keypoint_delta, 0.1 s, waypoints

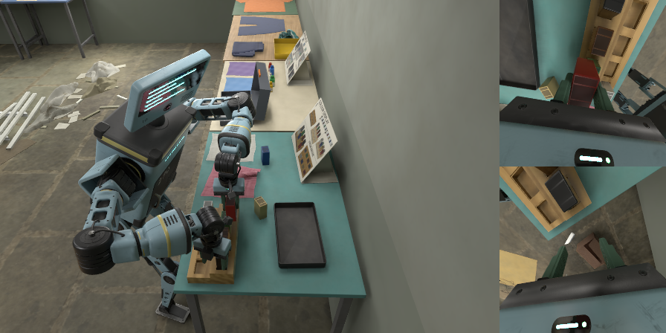R -135 969 660, -2 100 1, 93 2 -36, 60. L -89 950 903, 2 100 -1, -100 2 4, 37. Base. Camera 1975, -1 64 77, 100 2 0

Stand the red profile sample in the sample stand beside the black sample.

R500500500 L500499501536500498463501501 B492482500
